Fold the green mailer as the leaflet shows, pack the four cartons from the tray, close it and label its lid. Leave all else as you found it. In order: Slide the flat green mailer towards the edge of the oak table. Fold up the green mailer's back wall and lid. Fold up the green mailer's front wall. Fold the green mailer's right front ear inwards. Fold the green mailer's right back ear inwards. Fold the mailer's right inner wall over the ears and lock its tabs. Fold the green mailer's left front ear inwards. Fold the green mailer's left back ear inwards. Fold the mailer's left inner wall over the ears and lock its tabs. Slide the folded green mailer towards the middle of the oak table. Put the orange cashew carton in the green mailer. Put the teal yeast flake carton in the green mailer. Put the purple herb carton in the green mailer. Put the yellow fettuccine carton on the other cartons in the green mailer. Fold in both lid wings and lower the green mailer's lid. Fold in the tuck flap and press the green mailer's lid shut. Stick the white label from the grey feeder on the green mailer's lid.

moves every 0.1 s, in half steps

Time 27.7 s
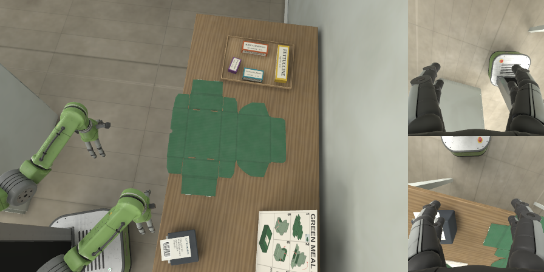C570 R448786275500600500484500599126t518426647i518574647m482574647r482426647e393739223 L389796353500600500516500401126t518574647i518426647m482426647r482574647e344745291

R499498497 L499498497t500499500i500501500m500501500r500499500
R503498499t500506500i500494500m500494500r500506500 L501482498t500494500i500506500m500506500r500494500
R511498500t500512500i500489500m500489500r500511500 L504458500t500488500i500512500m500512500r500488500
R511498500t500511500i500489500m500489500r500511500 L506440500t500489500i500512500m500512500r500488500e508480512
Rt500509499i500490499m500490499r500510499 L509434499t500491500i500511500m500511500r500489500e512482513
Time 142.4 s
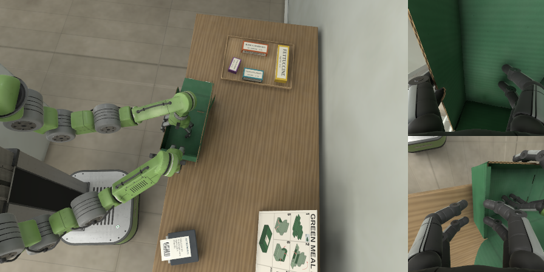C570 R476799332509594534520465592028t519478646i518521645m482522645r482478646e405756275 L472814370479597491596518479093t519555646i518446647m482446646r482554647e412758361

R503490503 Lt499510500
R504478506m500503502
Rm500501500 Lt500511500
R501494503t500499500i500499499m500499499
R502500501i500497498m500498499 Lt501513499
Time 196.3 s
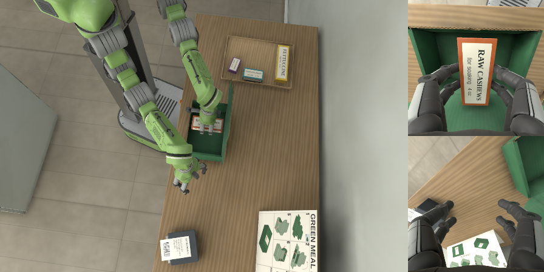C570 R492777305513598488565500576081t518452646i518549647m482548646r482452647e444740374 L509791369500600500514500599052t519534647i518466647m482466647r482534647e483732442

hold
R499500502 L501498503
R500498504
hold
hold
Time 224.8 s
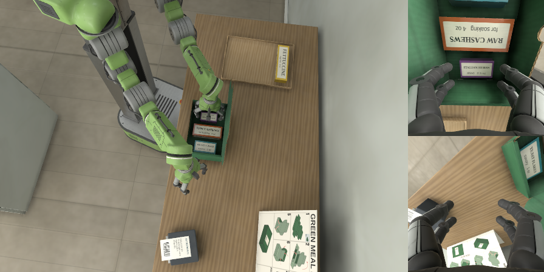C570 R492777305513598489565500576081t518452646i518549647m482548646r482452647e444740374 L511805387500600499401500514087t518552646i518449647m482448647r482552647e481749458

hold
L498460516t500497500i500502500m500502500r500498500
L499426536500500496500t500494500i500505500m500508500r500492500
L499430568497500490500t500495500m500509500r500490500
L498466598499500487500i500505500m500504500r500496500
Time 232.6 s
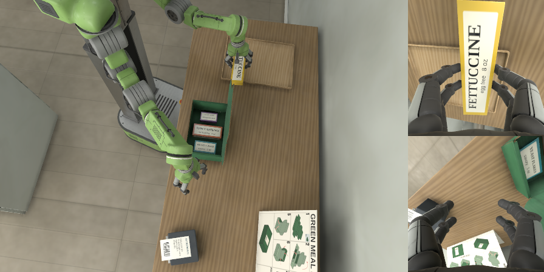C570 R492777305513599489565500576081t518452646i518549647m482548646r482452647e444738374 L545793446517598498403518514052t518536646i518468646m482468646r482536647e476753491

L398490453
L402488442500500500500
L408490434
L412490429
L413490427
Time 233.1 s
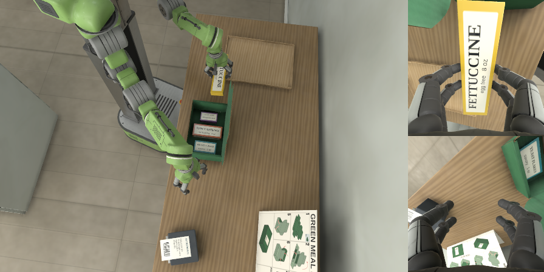C570 R492777305513598489565500576081t518452646i518549647m482548646r482452647e444738374 L522790430518598499403518514052t518536646i518468646m482468646r482536647e468750493

L422490420499500504500
L439494409498500506500
L459496398499500508500
L476498392500500511500
L488498390500500511500
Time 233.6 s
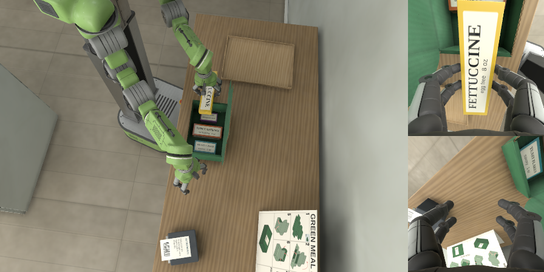C570 R492777305513598488565500576081t518452646i518549647m482548646r482452647e444738374 L510790406513599500402513514052t518536646i518468646m482468646r482536647e472746478

L492500389498500510500
L492500389498500510500
L492500389498500510500
L492498389498500510500
L492498389498500510500
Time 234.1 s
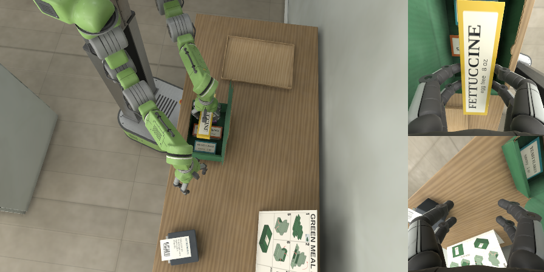C570 R492777305513598488565500576081t518452646i518549647m482548646r482452647e444738375 L508791377504600501401503513052t518536646i518468646m482468646r482536647e480737452

L496498412497500507500
L497496454
hold
hold
L500496506497500501500
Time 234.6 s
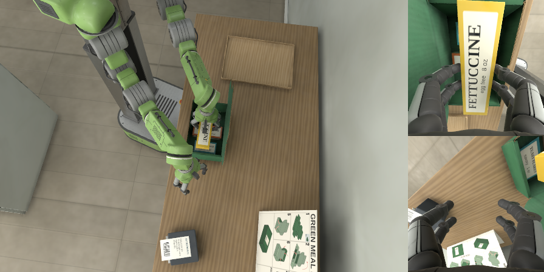C570 R492777305513598489565500576081t518452646i518549647m482548646r482452647e444738375 L507791368501600500401501514052t518536646i518468646m482468646r482536647e482732442

hold
hold
L502522501
L504544501499500502500
L504558506
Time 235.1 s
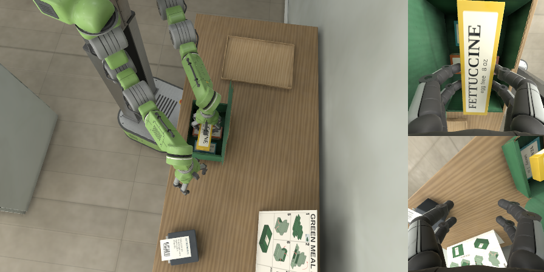C570 R492778305513598489565500576081t518452646i518549647m482548646r482452647e444738375 L508797368500600500401500513052t518536646i518468646m482467646r482536647e483734442

L503554503
L500546504
L499532504
L499526504
L497524503
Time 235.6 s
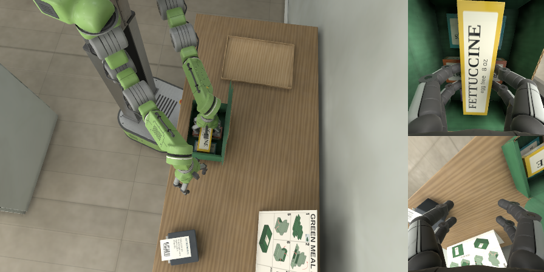C570 R492778305513598489565500576081t518452646i518549647m482548646r482452647e444738375 L508808368500600500401500514052t518536646i518468646m482467646r482536647e483739442

L499514502
hold
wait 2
L499502504t500496500i500507499m500508499r500492499
Lt500500501i500501500m500501500r500499500
Lt500501500i500499500m500499500r500501500
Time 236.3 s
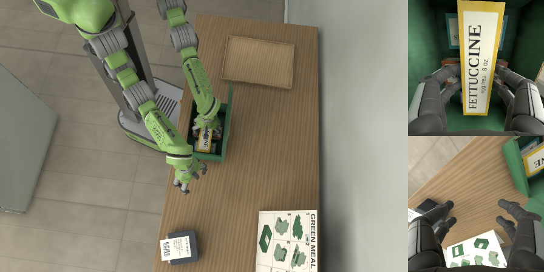C570 R492777305513598489565500576081t518452646i518549647m482548646r482452647e444738375 L508809368500600500401500513055t518538647i518467646m482467646r482537647e483740441

Lt500501500i500498500m500498500r500501500
Lt500502499i500498500m500498500r500502500
Lt500502500i500498500m500498500r500502500
Lt500502500i500498500m500498500r500502500
Lt500499500i500497500m500497500r500501500
L499482502t500499500i500496500m500496500
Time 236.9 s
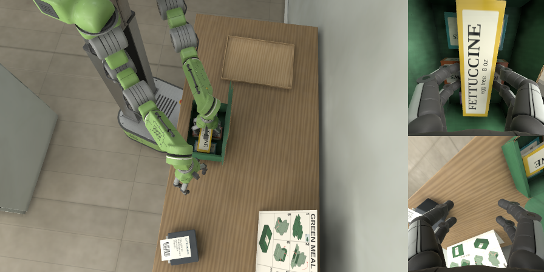C570 R492777305513598489565500576081t518452646i518549647m482548646r482452647e444738375 L508809368500600500401500513060t518540646i518464646m482464646r482540647e483740441

L499454502m500497500
L499432502e501476496
L499424504e501480496
L499424504e503478493
Re501500498 L499424504e503466493
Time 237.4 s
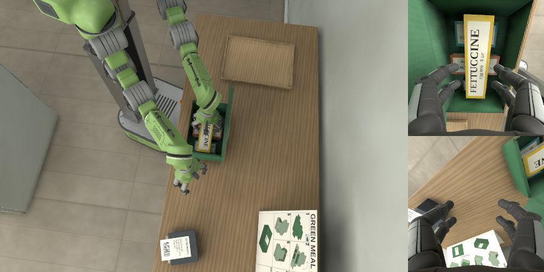C570 R492777305513598489565500576081t518452646i518549647m482548646r482452647e444738375 L508794368500600499401500513062t518539646i518461646m482461646r482540647e483735442

L499442504
L499470502
hold
hold
hold
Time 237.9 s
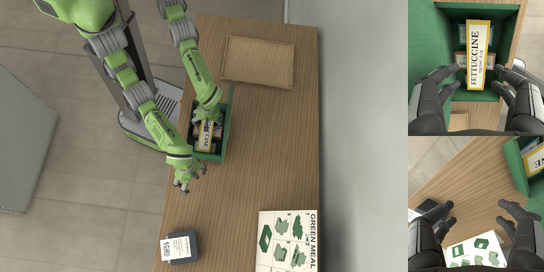C570 R492778305513598489565500576081t518452646i518549647m482548646r482452647e444738375 L508787368500600500401500513062t518539646i518461646m482461646r482540647e483731441

L499498504
L499496504
R499488504 L499488504
R499474504e501476496 L499476504e501476496
R499466502e501466498 L499466504e501464496
R499472504e501472496 L499472504e501470496
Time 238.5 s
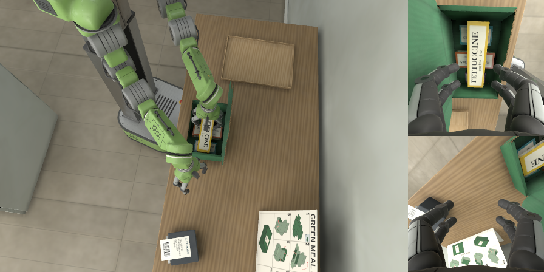C570 R492773305513598489565500576081t518452646i518549647m482548646r482452647e444734375 L508782368500600500401500513062t518539646i518461646m482461646r482540647e483727441

R499488504e501490496
R499496504e502498494
Re502500494 L501498503
hold
hold
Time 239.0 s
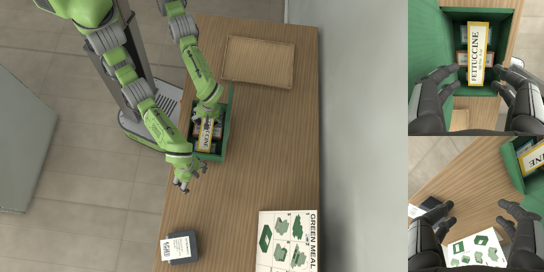C570 R492772305513599489565500576081t518452646i518549647m482548646r482452647e444733375 L508781368500600500401500513062t518539646i518461646m482461646r482540647e483726441

hold
B498495502
B495487505
B491477509
B488469511
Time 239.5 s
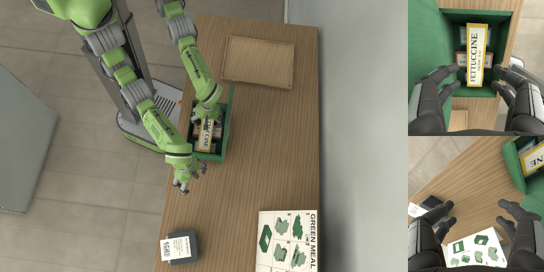C570 R492772303513598488564501577081t518452646i518549647m482548646r482452647e442733371 L507781367499600499401499512062t518539646i518461646m482461646r482540647e480726439

B485461514
B483455516
B481449519
B480445520
B479442521
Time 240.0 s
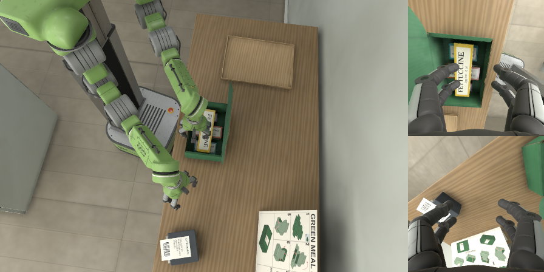C570 R482772289514598490559500581081t518452646i518549647m482548646r482452647e429733355 L494781353500600500400500506062t518539646i518461646m482461646r482540647e463726424

B478441522
B478440522
B479441522
B479443521
B480448520
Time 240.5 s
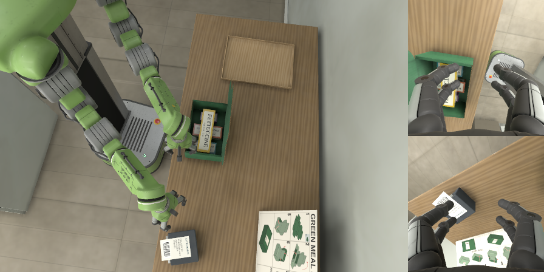C570 R473772271515598491553500585081t518452646i518549647m482548646r482452647e416733333 L480781336500600500400500498062t518539646i518461646m482461646r482540647e444726405

B482452517
L500498506500500500500 B485458515
B487465513
B489473510
L500498504 B492481507
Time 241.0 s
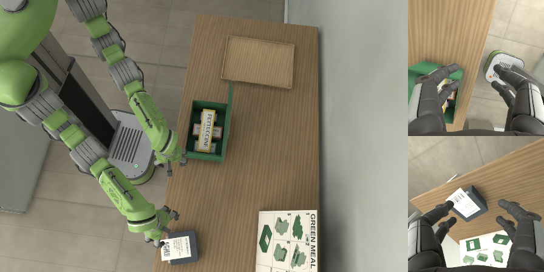C570 R468772259515598492548500588081t518452646i518549647m482548646r482452647e407733317 L471781324500600500400500493062t518539646i518461646m482461646r482540647e432726391

B496491504
hold
hold
hold
hold
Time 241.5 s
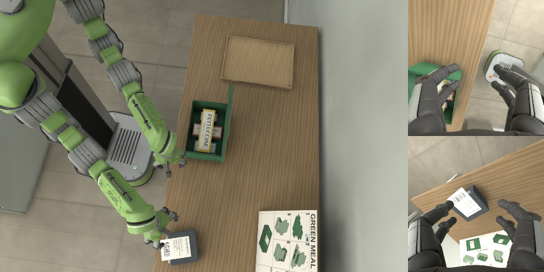C570 R468772258515598491547500588081t518452646i518549647m482548646r482452647e406733316 L471781323500600500400500493062t518539646i518461646m482461646r482540647e431726389

hold
hold
R497498501
hold
hold
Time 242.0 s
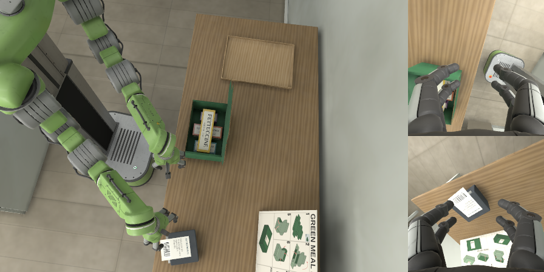C570 R467772257515598492548500588081t518452646i518549647m482548646r482452647e406733316 L470781322500600500400500493062t518539646i518461646m482461646r482540647e430726389

hold
R524490533501470498500t500503500i500497500m500496500r500503500 L515490532496528499500t500497500i500503500m500503500r500497500
R549482562501442496500t500509500i500491500m500491500r500509500 L534482561495558496500t500491500i500509500m500509500r500491500
R565474581503426497500t500511500i500488500m500488500r500512500 L545478578493574495500t500488500i500512500m500512500r500488500
R566474584503426497500t500510500i500488500m500488500r500512500 L546478579495574496500t500488500i500512500m500512500r500488500
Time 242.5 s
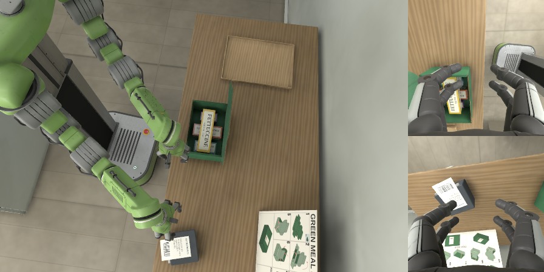C570 R476769267518598498517499599066t518459646i518541647m482541646r482459647e409732317 L476778332501600496403502525048t518531647i518468646m482468646r482533647e431730396

R566476582504426495500t500511500i500488500m500488500r500512500 L545480578495574496500t500497499i500505499m500505499r500494499
R565478580504426495500t500511500i500488500m500488500r500512500 L545480576495574496500t500485496i500521494m500521494r500478494
R564476577504426495500t500512500i500488500m500489500r500511500 L544480573495574496500t500497500i500503500m500503500r500496500
R563476579504426495500t500508498i500487497m500487497r500513497 L544478573495574496500t500492498i500512497m500512497r500488497
R565476580504426495500t500501500i500499500m500499500r500502500 L545480576495572496500t500504502i500494503m500494503r500507503
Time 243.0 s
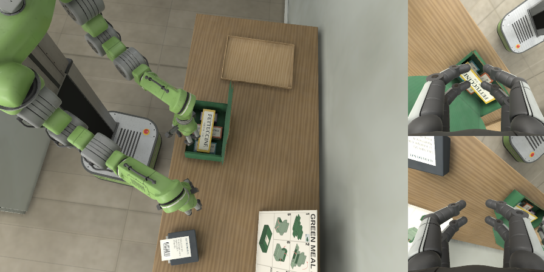C570 R493764288517598514453496588032t518476646i518523646m482523646r482476646e420726319 L488773350501600490438508578022t518520645i518482645m482482644r482518645e434734408

R567476580504426495500t500503500i500495499m500496499r500505499 L545480576495572496500i500495502
R566476582502426494500t500514496i500481494m500481494r500519494 L545480576495574496500r500507502e527492530
R565476581502426494500t500500501i500500501m500501501r500499501e538484508 L545478576495574496500e526480532
R565476580502426494500t500497501e538494508 L545478576494574493500e524476533
R568482578503430497500e578460514 L543480575495572490500e519476533
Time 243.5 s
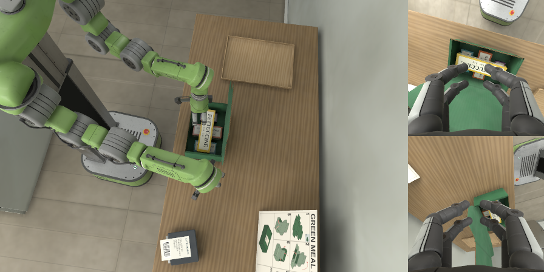C570 R510758308508596525408498540023t518479646i518518646m482518645r482482646e436719322 L500768369497599485498514599029t518523646i518478646m482478647r482523647e439732417

R573502572503446499500m500505501 L543480575494572487500e517484533
R571520560501466498500 L543478575493572484500e517484533
R542528536501486498500i500501500 L543482575493572484500e520488531
R516506513 L544476573494572483500e523484528
L542476574494574483500e529482531
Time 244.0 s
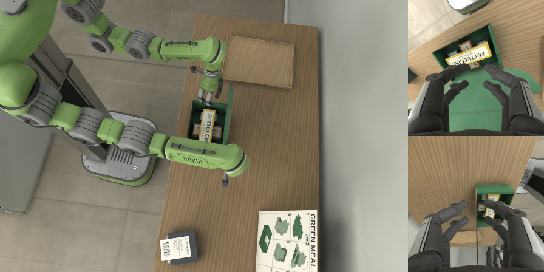C570 R524761321500596528401497512029t518477646i518523647m482523647r482477647e450714325 L512764388499598481559516579029t518523646i518477646m482478647r482523647e443728426

L540478574493574484500e532482532
Re501502498 L542478574493572484500e535476531
L544482573493572484500e540480531
L546480574494572483500e543482532
L546484568493568484500e548482530
